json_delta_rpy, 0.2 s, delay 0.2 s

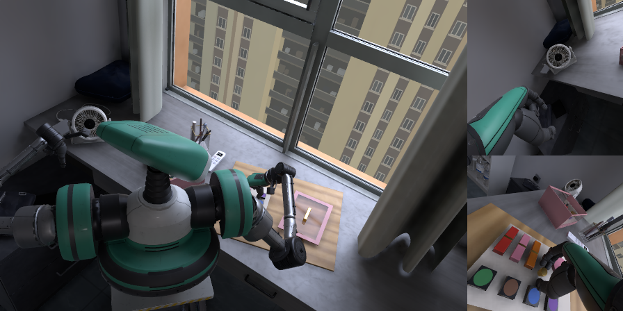R 341 -414 834, 0 -1 -100, 62 78 -1, 25, tips 15 27 124, 23 67 125, 6 66 125, -10 40 66, -22 39 60. L 453 282 1030, 0 -1 -100, -99 -17 0, 23, tips 15 -21 124, 15 -73 126, 7 -44 74, -10 -40 66, -22 -39 60. Base. Camera -655 85 2046, 69 -27 -67, -26 -96 13

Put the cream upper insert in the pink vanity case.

{"right": {"position": {"x": -0.3, "y": -0.7, "z": -0.5}, "grip": 0.19, "thumb": {"thumb_x": 0.2, "thumb_y": 3.2, "thumb_z": -0.5}, "index": {"index_x": 0.0, "index_y": -3.2, "index_z": 0.0}, "middle": {"middle_x": 0.0, "middle_y": -4.8, "middle_z": -0.1}}, "left": {"grip": 0.25}}
